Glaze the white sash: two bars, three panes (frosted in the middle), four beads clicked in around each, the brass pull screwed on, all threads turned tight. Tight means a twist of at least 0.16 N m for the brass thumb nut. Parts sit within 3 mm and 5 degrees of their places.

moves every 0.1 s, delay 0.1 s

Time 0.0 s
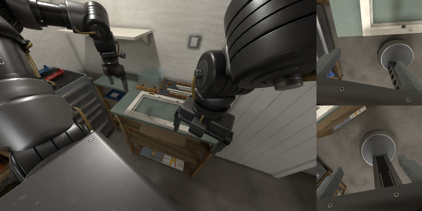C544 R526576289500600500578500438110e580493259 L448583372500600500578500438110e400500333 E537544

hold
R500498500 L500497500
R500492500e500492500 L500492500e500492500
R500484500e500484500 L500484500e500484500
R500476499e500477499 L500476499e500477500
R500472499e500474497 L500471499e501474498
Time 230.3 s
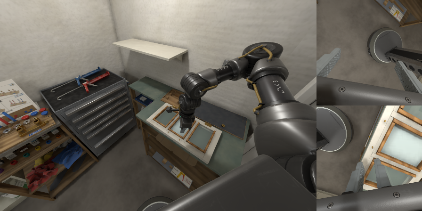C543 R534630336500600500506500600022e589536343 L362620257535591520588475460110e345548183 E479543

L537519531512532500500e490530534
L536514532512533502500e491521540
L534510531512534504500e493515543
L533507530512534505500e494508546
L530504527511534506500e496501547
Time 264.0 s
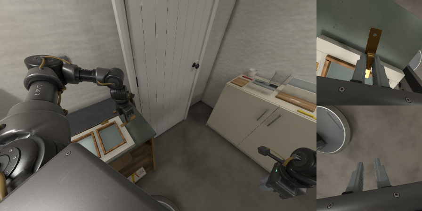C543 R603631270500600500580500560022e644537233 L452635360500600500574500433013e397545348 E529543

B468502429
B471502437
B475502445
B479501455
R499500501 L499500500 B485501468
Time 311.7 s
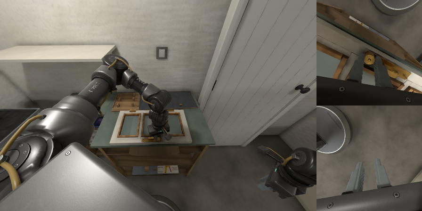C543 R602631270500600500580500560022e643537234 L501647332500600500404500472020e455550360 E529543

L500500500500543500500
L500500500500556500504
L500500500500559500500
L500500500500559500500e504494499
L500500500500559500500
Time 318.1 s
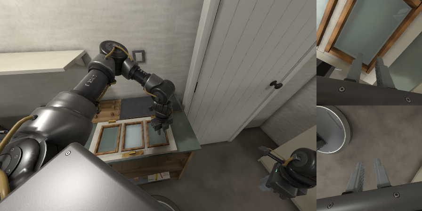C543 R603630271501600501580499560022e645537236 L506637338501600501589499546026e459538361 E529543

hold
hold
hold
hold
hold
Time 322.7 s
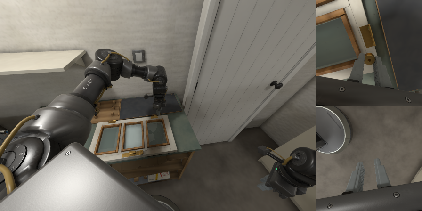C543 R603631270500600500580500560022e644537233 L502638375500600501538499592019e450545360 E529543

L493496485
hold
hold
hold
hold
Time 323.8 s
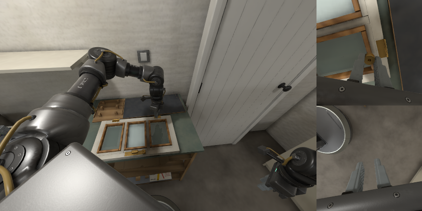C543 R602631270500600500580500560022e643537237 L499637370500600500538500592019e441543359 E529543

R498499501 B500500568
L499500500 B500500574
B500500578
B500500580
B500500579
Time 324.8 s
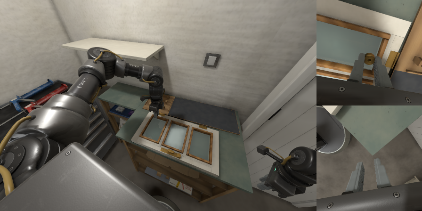C543 R602631270500600500580500560022e643537236 L498637370500600500538500592019e441543359 E529543

L502499499 B499500531
R501500499 B499500518
R501500498
L502499499
hold
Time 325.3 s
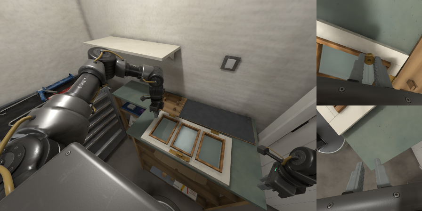C543 R603631270500600500580500560022e644537234 L499637370500600500538500592019e444543360 E529543

hold
hold
hold
hold
hold
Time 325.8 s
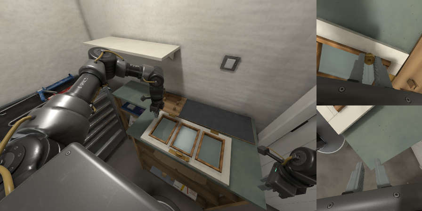C543 R603631270500600500580500560022e644537233 L499637370500600500538500592019e444543360 E529543

L502500495500490500500
L504500490500479500500
L506500484500467500500e505501500
L507499479500460500500e506496500
L508499476500454500500e506498500
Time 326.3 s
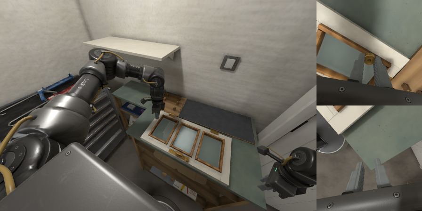C543 R602631270500600500580500560022e643537233 L500637366500600500514500599019e445544360 E529543

L509499476500452500500e507500500
L509500476499452500500e511496499
L509499477500452500500e512494499
L508500476500452500500
L509500476500452500500
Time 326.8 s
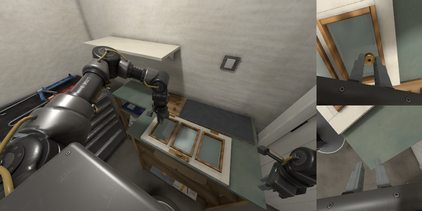C543 R602631270500600500580500560022e643537233 L504637353500600500432500573019e450543360 E529543

L509499477499452500500e515496498
L509499477499451500500e515493498
L508499477500452500500e515497498
L508500476500452500500
L508500476500452500500
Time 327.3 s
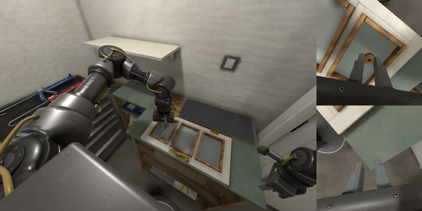C543 R602631270500600500580500560022e643537234 L508637343500600500400500508019e455542359 E529543

L509499476500452500500e519495497
L508500477500452500500e520491496
L509499477500451500500e521494495
L509500476499452500500
L509499476499452500500
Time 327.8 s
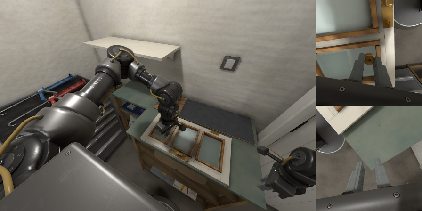C543 R602631270500600500580500560022e643537234 L512637331500600500426500433019e464541357 E529543

L508500477499452500500
L508500477500452500500e523495493
L508500477500453500500e526488490
L508499477500454500500
L507499482499463500500
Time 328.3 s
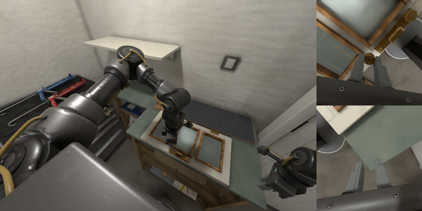C543 R602631270500600500580500560022e643537233 L516637318500600500507500400019e477540353 E529543

L505499487499473500500
L502500494500485500500
hold
hold
hold
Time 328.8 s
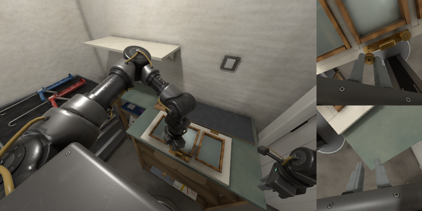C543 R602631270500600500580500560022e643537233 L518636314500600500539500408019e480541352 E529543

L499509500
L499518501
L499520501
L499515501
L500510500
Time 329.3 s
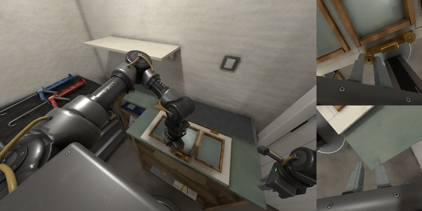C543 R602631270500600500580500560022e643537234 L518642314500600500539500408019e480546353 E529543

L500508499
L500507499
L500508500
L500506500
L500503500500504500500
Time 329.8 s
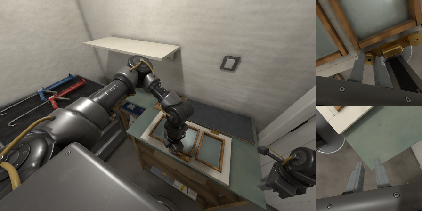C543 R602631270500600500580500560022e643537234 L518646314500600500538500408019e481550353 E529543

L500502500500525500500e503498498
L500502500500548500500
L500502500500562500500
L500502500500565500500e504494498
L500502500500566500500
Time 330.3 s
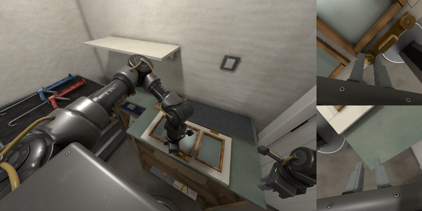C543 R602631270500600500580500560022e643537234 L518646314500600500487500401019e481549353 E529543

L500502500500565500500
L500502500500566500500
L500502500500566500500e503496498
L500502500500565500500
L500502500500566500500
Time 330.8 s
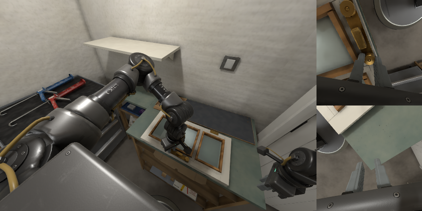C543 R602632270500600500580500560022e643537234 L518647314500600500405500468019e482546352 E529543

L500502500500566500500e502495499
L500502500500566500500
L500502500500565500500
L500502500500566500500e505495497
L500502500500566500500
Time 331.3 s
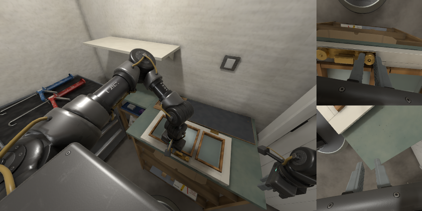C543 R602631270500600500580500560022e643537234 L518646314500600500429500570019e483543351 E529543

L500502500500566500500
L500502500500565500500
L500502500500565500500e504495497
L500502500500565500500
L500502500500566500500
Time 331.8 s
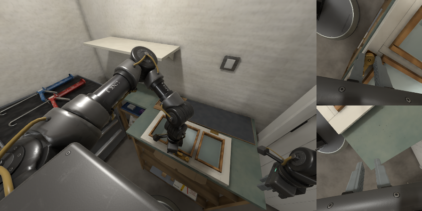C543 R603631270500600500580500560022e644537234 L518647314500600500531500595019e485541350 E529543

L500502500500566500500e505494497
L500502500500566500500
L500502500500567500500
L500502500500565500500
L500502500500565500500
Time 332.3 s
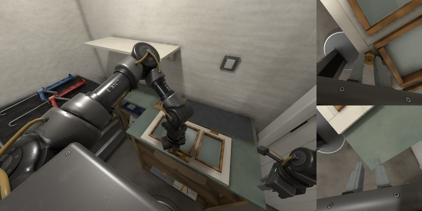C543 R602631270500600500580500560022e644537234 L518647314500600500600500503019e487537349 E529543

L500502500500561500500e505495496
L500502500500541500500
L500502500500518500500
hold
L500502500500501500500
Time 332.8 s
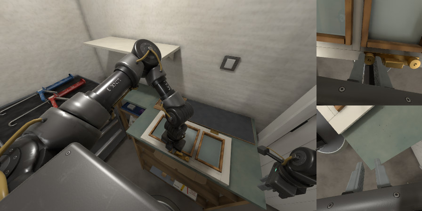C543 R602631270500600500580500560022e643537234 L518647314500600500579500439019e488535348 E529543

hold
L500502500500501500510
L500502500500500500506
hold
hold
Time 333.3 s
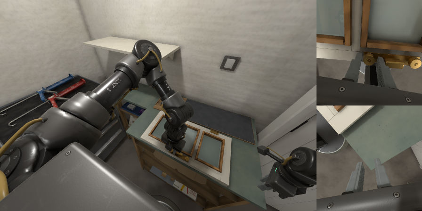C543 R602631270500600500580500560022e643537234 L518647314500600500579500439027e488536348 E529543

L500499500500487500500
L500498500500464500500
L500498500500444500500
L500499500500436500500e497504502
L500500500500435500500
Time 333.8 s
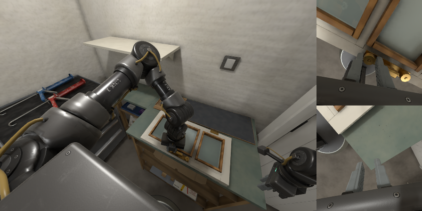C543 R602631270500600500580500560022e643537234 L518647314500600500599500487025e487537348 E529543

L500500500500436500500
L499500500500435500500e496505503
L499500500500435500500
L500500500500435500500
L500500499500435500500e499505501
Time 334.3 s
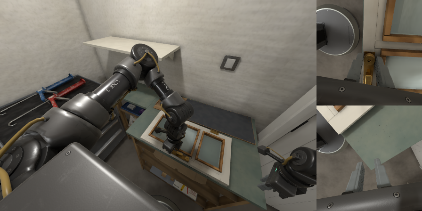C543 R602631270500600500580500560022e643537233 L518647314500600500556500583025e485539350 E529543

L500500500500435500500
L500500500500435500500
L500500500500436500500
L500500500500436500500e500504500
L500500499500435500500
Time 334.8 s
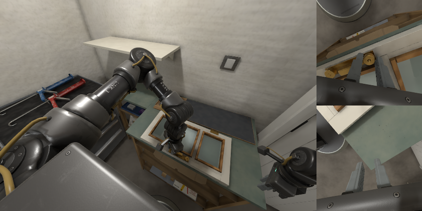C543 R602631270500600500580500560022e643537234 L518647314500600500451501587025e483542351 E529543

L500500500500434500500
L500500500500434500500
L500500500500435500500e500504500
L499500500500436501500
L499500500500436501500
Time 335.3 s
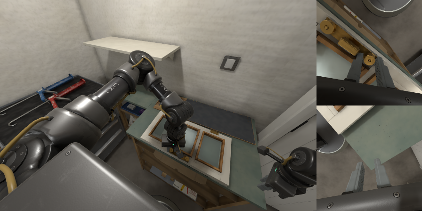C543 R602631270500600500580500560022e643537233 L518647314500600500401500484025e483545352 E529543

L500500500500435500500
L500500500500435500500e498504501
L500500500500435500500
L500500500500436500500
L500500499500435500500e500504500
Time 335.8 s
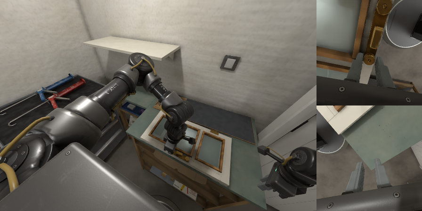C543 R602631270500600500580500560022e643537233 L518646314500600500460500408025e482547352 E529543

L500500500500435500500
L500500500500448500500
L500500500500472500500
hold
hold
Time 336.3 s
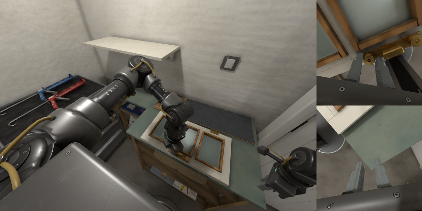C543 R602631270500600500580500560022e643537234 L518647314500600500538500408025e481549353 E529543

hold
L500500500500500500490
hold
L499500500
hold
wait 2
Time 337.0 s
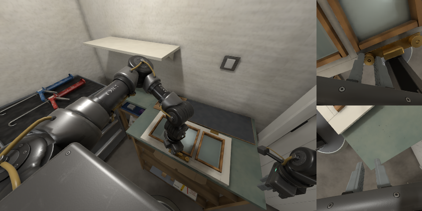C543 R602631270500600500580500560022e643537234 L518647314500600500539500408021e481549353 E529543

L499500500500513500492
L499500500500537500500
L499500500500556500500e503493498
L499500500500564500500
L499500500500564500500
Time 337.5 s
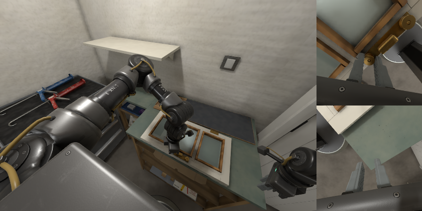C543 R602631270500600500580500560022e643537234 L518647314500600500487500401021e481548353 E529543

L499500500500564500500
L500500500500564500500e502494499
L500500500500563500500
L500500500500564500500
L500500500500564500500e503494498
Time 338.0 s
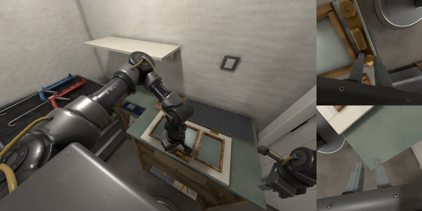C543 R602631270500600500580500560022e643537234 L518647314500600500406500467021e482546352 E529543

L500500500500564500500
L500500500500564500500
L500500500500564500500
L500500500500565500500e503494498
L500500500500565500500
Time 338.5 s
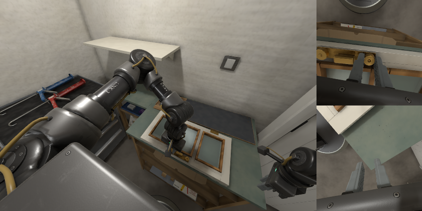C543 R602631270500600500580500560022e643537234 L518647314500600500427500569021e483544351 E529543

L500500500500564500500
L500500500500563500500e503493498
L500500500500564500500
L500500500500564500500
L500500500500564500500e504494497
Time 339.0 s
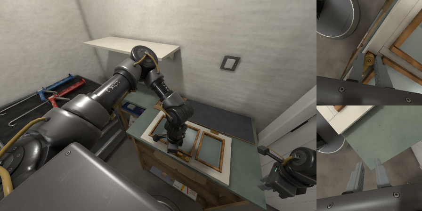C543 R602631270500600500580500560022e643537234 L518647314500600500528500596021e485541350 E529543

L500500499500565500500
L500500499500565500500
L500500499500564500500
L500500499499564500500e503494497
L500500499499564500500
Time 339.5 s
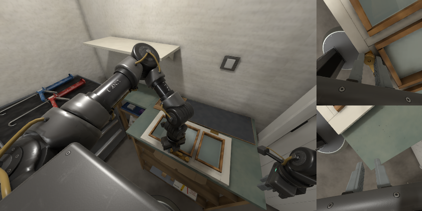C543 R602631270500600500580500560022e643537233 L518647314500600500598500518021e486538349 E529543

L500500499500564500500
L500500499500552500500
L500500499500528500500
hold
hold
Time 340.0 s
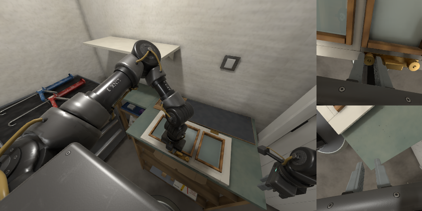C543 R602631270500600500580500560022e643537233 L518647314500600500582500442021e487536348 E529543

hold
L500500499500500500510
L500500499500500500505
hold
hold
L500499501500486500500
